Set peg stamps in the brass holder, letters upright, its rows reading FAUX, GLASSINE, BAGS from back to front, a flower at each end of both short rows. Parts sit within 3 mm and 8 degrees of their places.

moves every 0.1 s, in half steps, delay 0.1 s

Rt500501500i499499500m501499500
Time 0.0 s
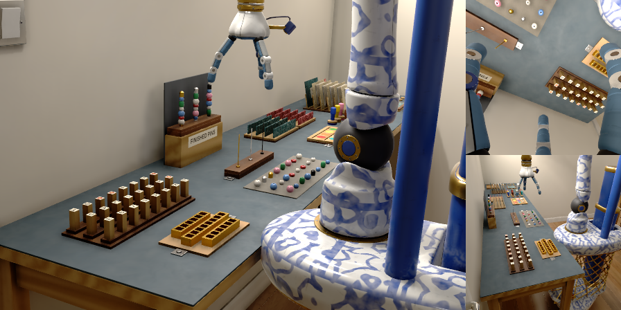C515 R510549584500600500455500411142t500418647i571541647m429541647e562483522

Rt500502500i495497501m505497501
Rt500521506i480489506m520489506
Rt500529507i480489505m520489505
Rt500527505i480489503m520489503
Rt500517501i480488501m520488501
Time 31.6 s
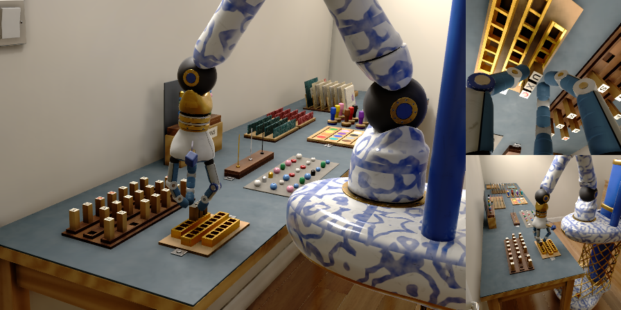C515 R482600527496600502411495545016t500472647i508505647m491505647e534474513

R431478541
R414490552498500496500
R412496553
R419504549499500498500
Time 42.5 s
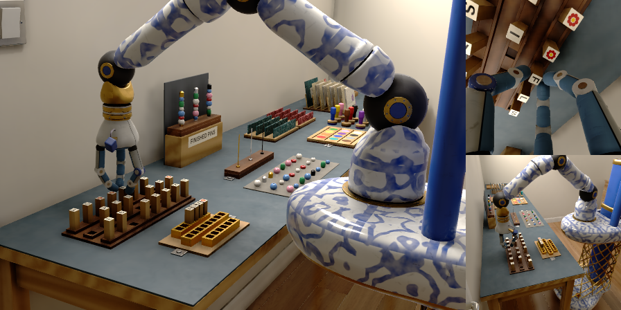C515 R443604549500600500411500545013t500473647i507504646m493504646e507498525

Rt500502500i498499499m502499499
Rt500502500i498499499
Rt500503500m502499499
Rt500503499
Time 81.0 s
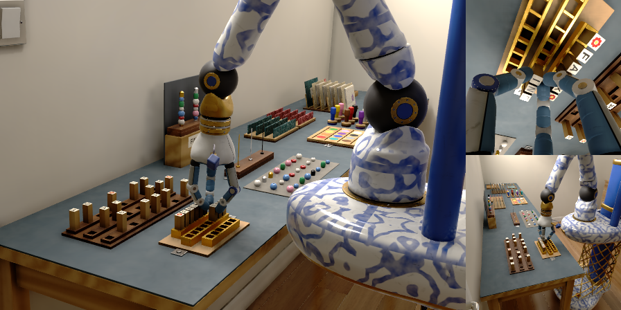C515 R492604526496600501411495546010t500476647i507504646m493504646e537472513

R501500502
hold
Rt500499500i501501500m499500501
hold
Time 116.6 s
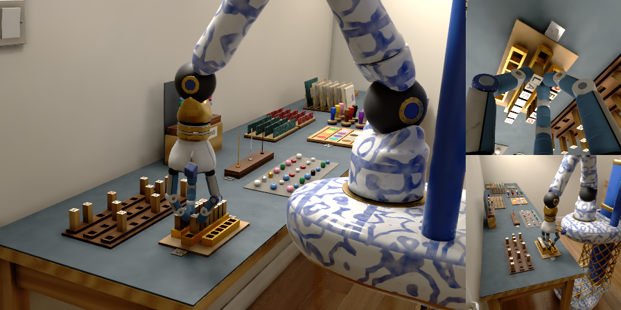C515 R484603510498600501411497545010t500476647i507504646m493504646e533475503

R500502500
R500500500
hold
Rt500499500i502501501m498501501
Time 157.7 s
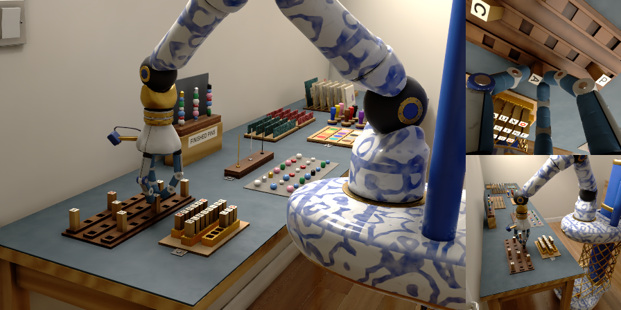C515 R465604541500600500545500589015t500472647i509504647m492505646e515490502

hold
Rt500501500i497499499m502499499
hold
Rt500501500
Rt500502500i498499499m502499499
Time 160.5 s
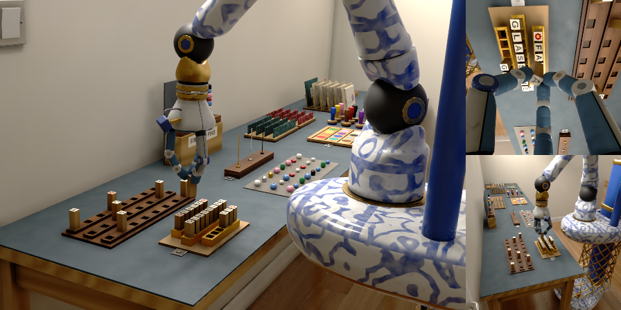C515 R485587521498600501436498577010t500476647i507504646m493504645e546469505

R552508452501438497500
R539528471500456500500
R523548493500476500500
R510548506499490498500
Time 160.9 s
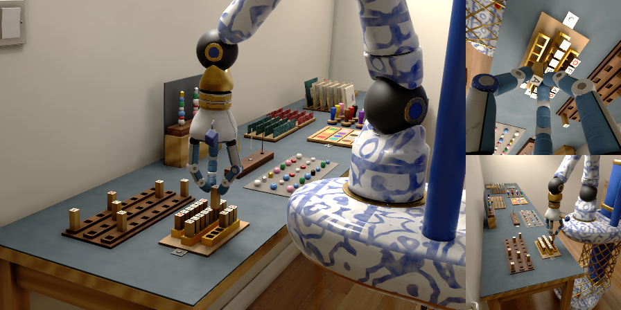C515 R495592513498600501411498546010t500476647i507504646m493504645e548468505

R504538512
R500520509
hold
R500500500
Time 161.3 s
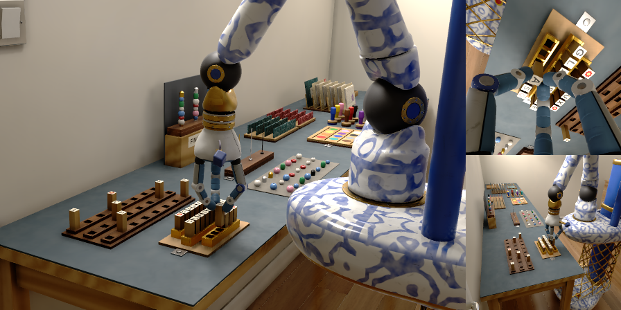C515 R496599514499600501410499543010t500476647i507504646m493504645e543470505

hold
hold
R500504500500504500500e496502491
R500506500500506500500
R500506500
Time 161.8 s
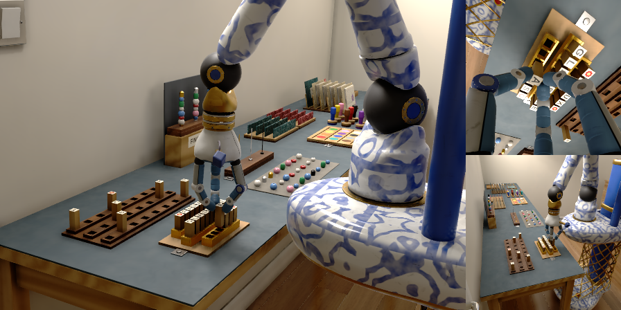C515 R496599514499600501411499545010t500476647i507504646m493504645e542470503

R501504502
R501504502
R500504500
R500506500
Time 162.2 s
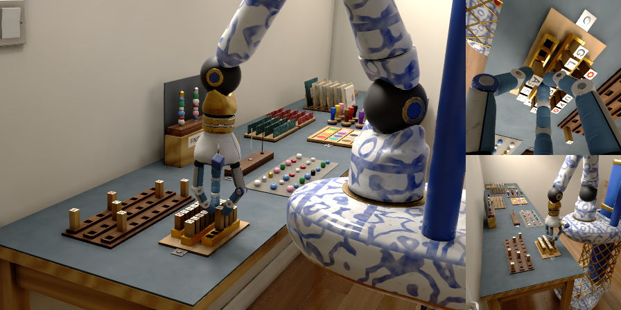C515 R496600514499600501411499546010t500476647i507504646m493504645e541471503

R500508500
R500508500
R500510500501500502500
R502512499
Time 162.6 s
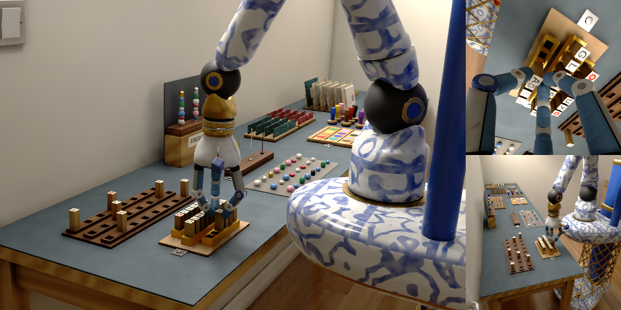C515 R496602514499600501411498546010t500476647i507504646m493504645e540471503

R502510499501500502500
hold
R500502500501500502500
hold
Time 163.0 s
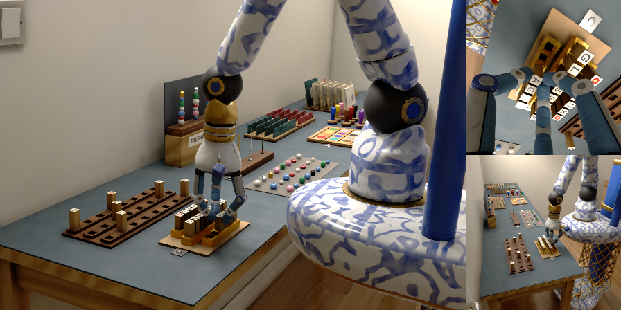C515 R496604514498600502411497546010t500476647i507504646m493504645e539472503

hold
Rt500499500i501501501m499500501
hold
Rt500499500i501501500m499500501
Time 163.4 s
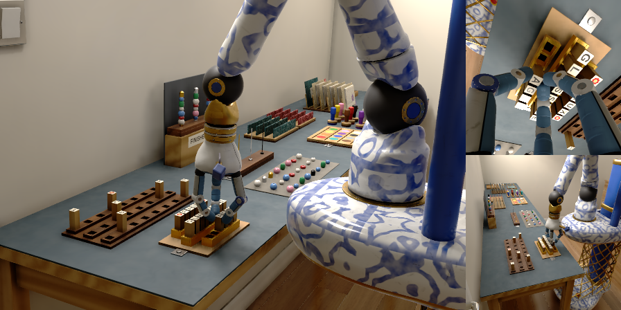C515 R496604514497600502411497546012t500476647i507504647m492504646e539472503

Rt500499500m499500501
Ri501500500
Rt500499500
Rt500499500
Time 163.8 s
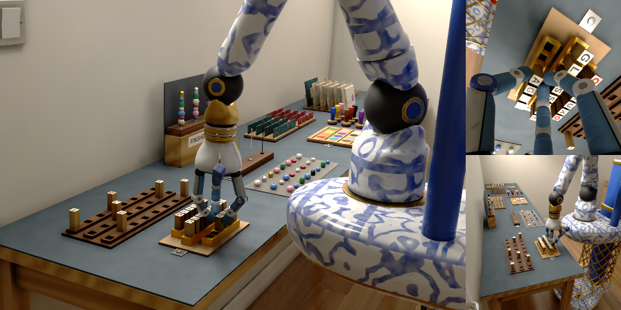C515 R496604514497600502411497546015t500473647i508505647m491505647e539472503

Rt500498500
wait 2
Rt500499500
hold
R500496500
R498478501
R491462500
R457466499
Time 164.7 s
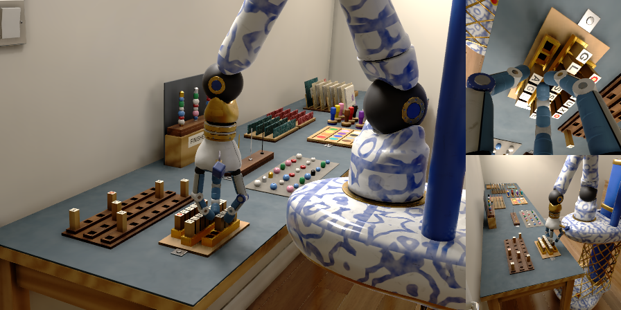C515 R495601514497600502411496546016t500472647i508505647m491505647e542470503

R421480499499500498500
R401492498
R397496500499500498500
R397498500
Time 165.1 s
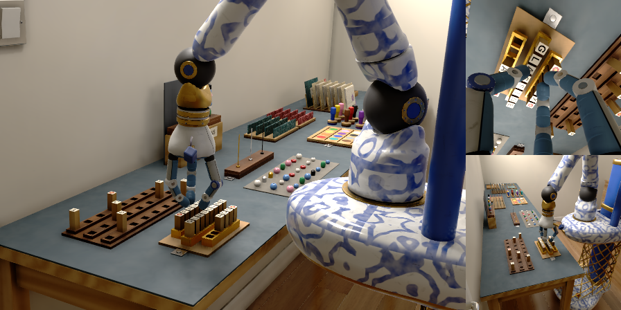C515 R478597514498600502411498546016t500472647i508505647m491505647e532476501

R399502499497498499500
R405504498
R419508498
R441510498498500501500
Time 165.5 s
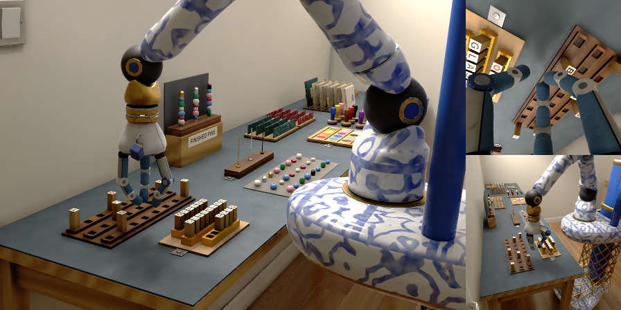C515 R456597514500600501411500545016t500472647i508505647m491505647e518486500

R462512501e473528495
R483508502
hold
hold
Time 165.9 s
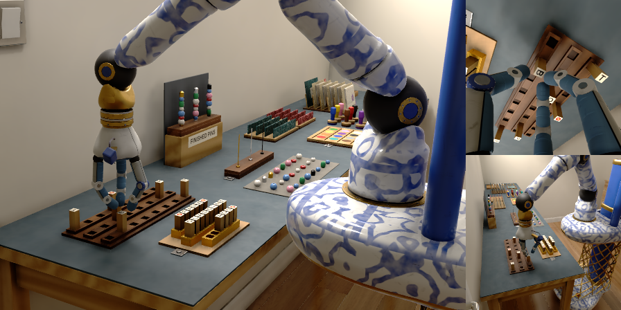C515 R449599514500600500411500545016t500472647i508505647m491505647e515490500

hold
hold
R496510500
R492520502
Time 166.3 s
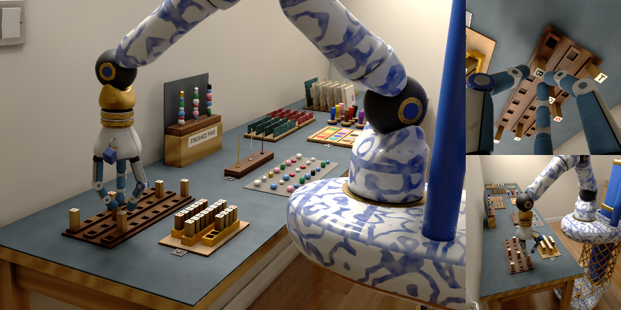C515 R449600514500600500411500545016t500472647i508505647m491505647e514491500

R495522503
R499518503
R501510502
hold
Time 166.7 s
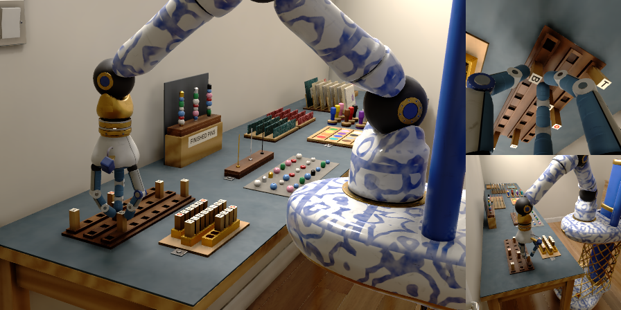C515 R448604514500600500411500545016t500472647i508505647m491505647e512493500

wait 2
Rt500501500i498499499m503499499
hold
Rt500501500i498499499
Rt500501500i498499499m502499499
Rt500501500m502499499
Rt500502500i498499499
hold
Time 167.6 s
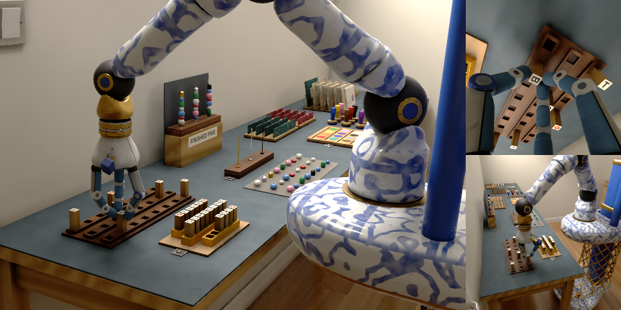C515 R448604514500600500411500545012t500474647i507503646m493504646e512493500

Rt500502500i497499499
Rt500502500
Rt500502500
Rt500503499i498499499
hold
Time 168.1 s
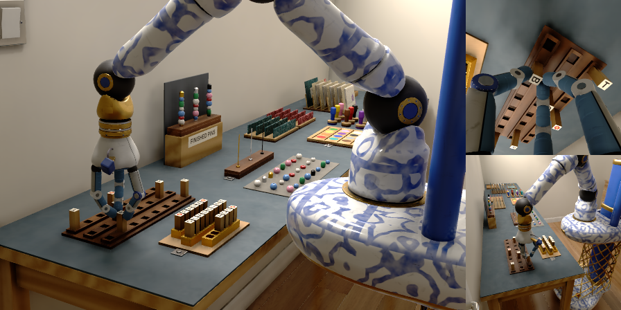C515 R448604514500600500411500545011t500475647i507503646m493504646e512493500

R500496500t500503499
R500476500t500503499
R504452498500498500500
R519430497
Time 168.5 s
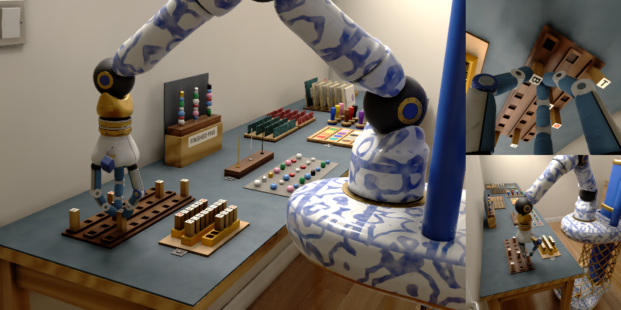C515 R448600514500600500411500545010t500476647i507504646m493504647e515490500

R539420494
R570444488
R597478483502500499500
R609496482
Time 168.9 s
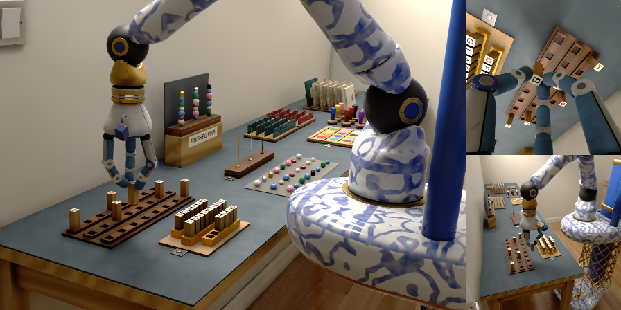C515 R460587512499600500410499544010t500476647i507504646m493504647e529478500

R613500480
R611502481500500500500
R606506483
R581528498
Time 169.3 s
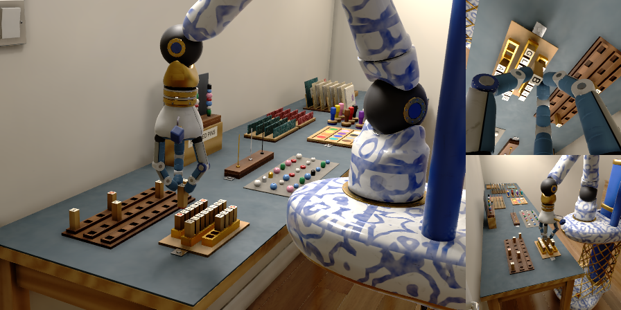C515 R484587508498600500410498544010t500476647i507504646m493504647e547469503

R550550511501500497500
R521552514
R506540513
R501520506
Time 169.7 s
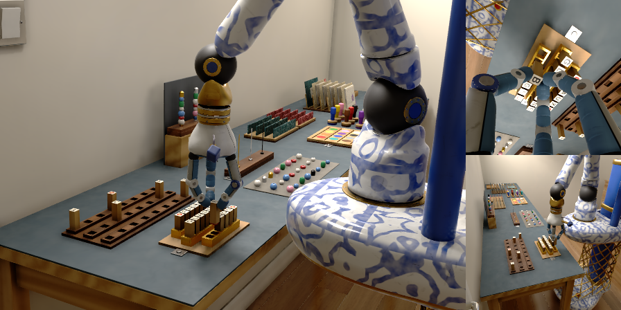C515 R494597510499600501410498544010t500476647i507504646m493504647e543470503

hold
hold
hold
R499502503
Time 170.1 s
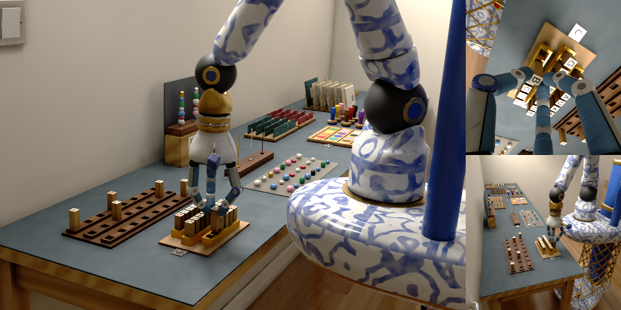C515 R494599510499600501410499544010t500476647i507504646m493504647e542470502

R502506504499500503500
R501506502
R500504500
hold
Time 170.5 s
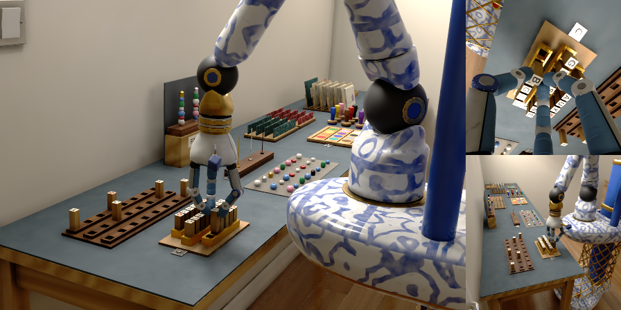C515 R494600511498600500410498544010t500476647i507504646m493504647e542471503

R500504500
R500506500
R500508500
R500508500
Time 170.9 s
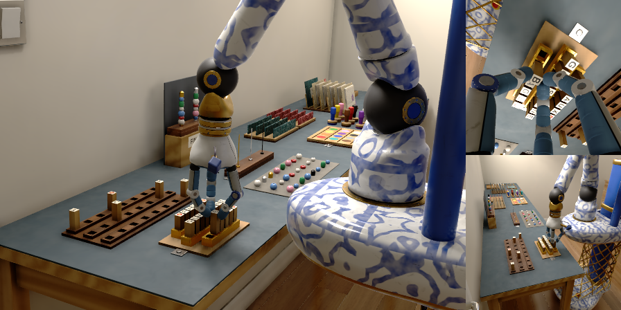C515 R494601510498600500410498544010t500476647i507504646m493504647e540471503

R500510500501500502500
R502512499502500504500
R502510499
R503506501
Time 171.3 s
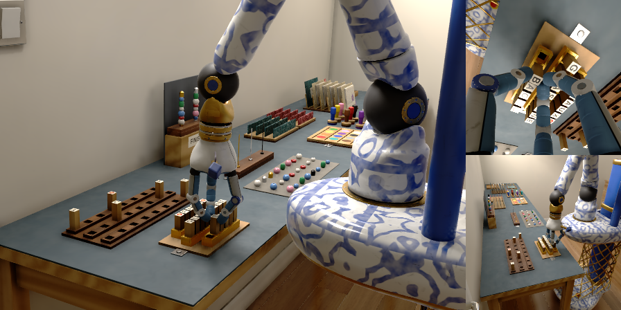C515 R494603510496600501410496544010t500476647i507504646m493504647e539472502

hold
R500500500
hold
hold
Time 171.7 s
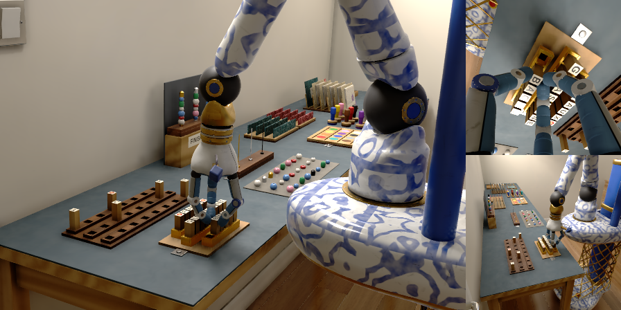C515 R494604510496600501410496544010t500476647i507504646m493504647e539472502

Rt500499500i501501500m499501500
hold
Rt500499500i501501500
Rt500499500
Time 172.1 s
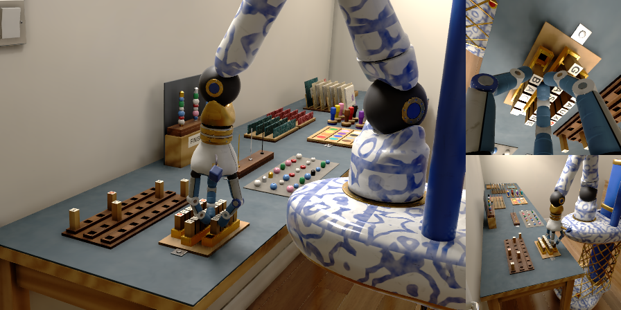C515 R494604510496600501410496544013t500475647i508505646m492505647e539472502

hold
Rt500499500
Rt500499500i501500500
Rt500498500
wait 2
Rt500499500
hold
R500496500
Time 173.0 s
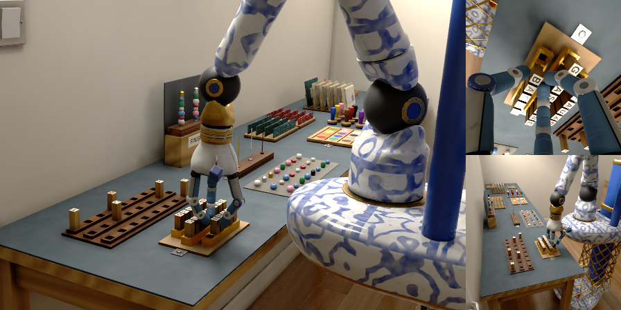C515 R494604510496600501410496544015t500472647i509505646m492505647e539472502

R496478502
R488460508
R456466524e500500500
R422482541e461518497
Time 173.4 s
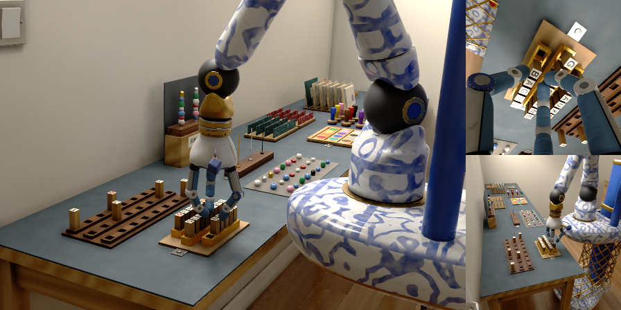C515 R492598512496600501410496544016t500472647i509505646m492505647e541471503

R406494549
R404498554499500498500
R403498553
R403500553500502500500
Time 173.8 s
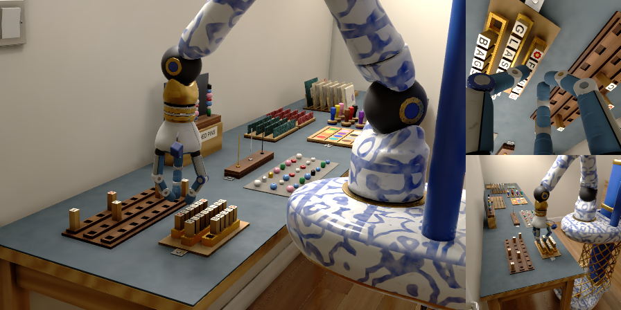C515 R471597523498600501410498544016t500472647i509505646m492505647e527479505

R405500552500502500500
R407500551499500498500
R412504548
R422508541
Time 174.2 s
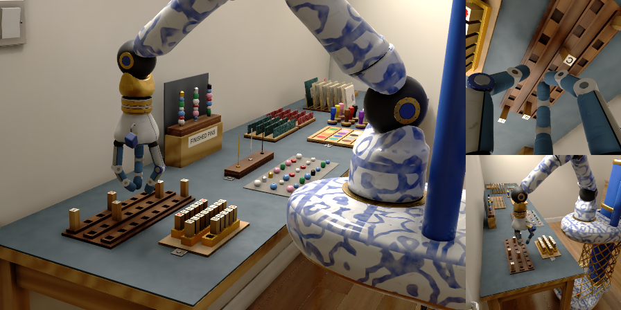C515 R450597534500600500410500545016t500472647i509505646m492505647e512491511

R444510530
R463512520500500500500
R482508509
hold
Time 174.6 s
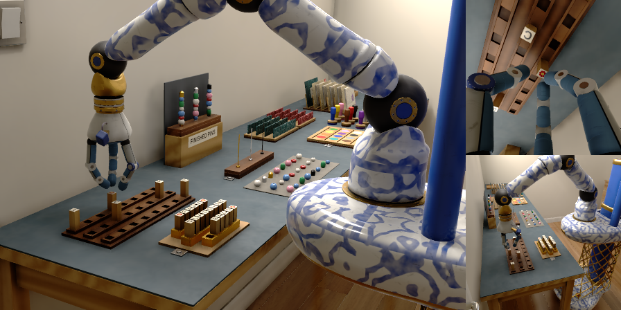C515 R439599541501600500410501544016t500472647i509505646m492505647e506499514

hold
hold
hold
R496512502
